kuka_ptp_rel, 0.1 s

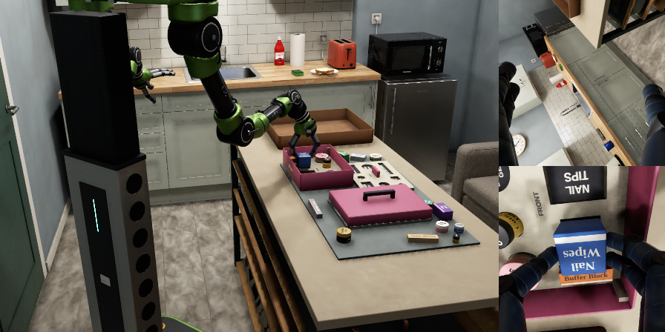R joints 0 22 78 -27 -73 -133, 647 -266 81, -3 2 -100, -71 71 4, 45, tips 0 -31 145, 12 31 147, -12 31 147. L joints 26 -3 142 0 -109 -48, 499 351 315, 89 -10 -45, -36 45 -82, 126, tips 0 75 145, 12 -74 147, -12 -74 147. Torso joints 756. Base. Camera -1055 -1222 827, 75 54 -38, 58 -82 -2

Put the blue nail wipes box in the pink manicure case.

R: PTP_REL {A1 -0.02, A2 -0.04, A3 -0.46, A4 -0.08, A5 0.44, A6 0.26}
R: GRIP(30.2)
